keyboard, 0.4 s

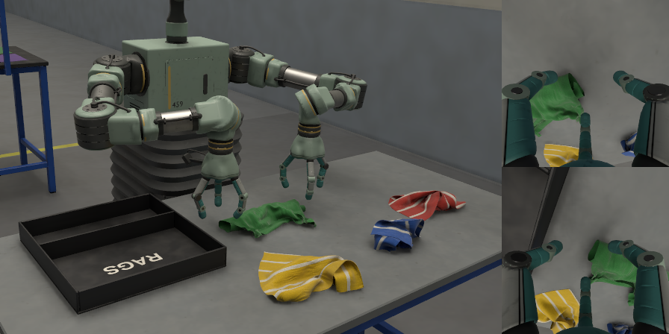R -54 591 1321, 0 100 0, 81 0 59, 76, tips 0 -46 147, 40 23 147, -40 23 147. L 170 593 1493, 0 100 1, 80 0 59, 92, tips 0 54 147, 46 -27 147, -47 -27 147. Base. Camera 655, 1 34 94, 100 -4 0

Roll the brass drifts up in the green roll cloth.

R> a2 f9 L> d2 f9 w2
